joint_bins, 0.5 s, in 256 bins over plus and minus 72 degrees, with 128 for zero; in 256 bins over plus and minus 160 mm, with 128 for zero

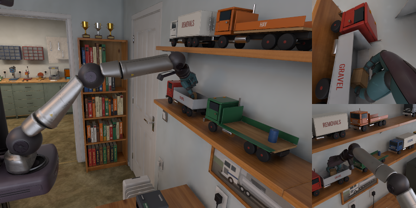R joints 3 46 -6 33 39 60 -84, 800 26 1493, 50 -13 -86, 45 88 13, 26, tips 15 18 124, 15 73 125, 6 45 62, -10 43 56, -22 42 51. Torso joints 941. Camera 259 -807 1716, 37 89 -28, 93 -37 4

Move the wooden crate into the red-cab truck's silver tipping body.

128 128 129 130 128 127 127 28 127 121 129 127 134 130 128 128 128 128 128 128 128 128 128 128
